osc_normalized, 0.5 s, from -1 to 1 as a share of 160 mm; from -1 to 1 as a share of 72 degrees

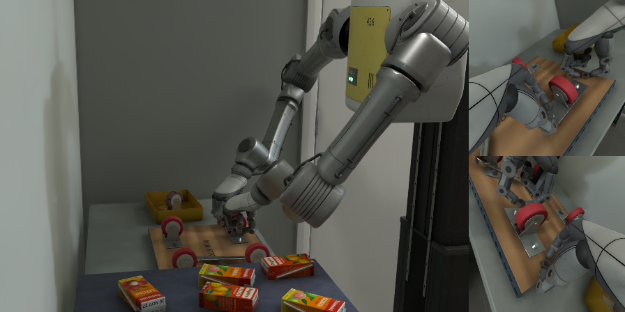R 366 -352 822, 4 3 -100, 80 60 5, 12, tips 16 31 122, 18 71 123, 7 47 80, -10 43 71. L 360 -223 848, -7 -28 -96, -90 43 -5, 4, tips 17 -36 122, 19 -65 124, 7 -49 68, -11 -46 60. Base. Camera 688 1297 1445, -19 -95 -24, -98 19 2

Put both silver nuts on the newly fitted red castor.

[0.000, 0.000, 0.000, 0.000, 0.000, 0.000, 0.97, 0.003, 0.041, -0.003, 0.007, -0.048, 0.001, 0.000, 0.000, 0.000, 0.000, 0.000, 0.000, 0.000, 0.000, 0.000, 0.000, 0.000, 0.000, 1.00, 0.000, 0.000, 0.000, 0.000, 0.000, 0.000, 0.000, 0.000, 0.000, 0.000, 0.000, 0.000, 0.000, 0.000, 0.000]
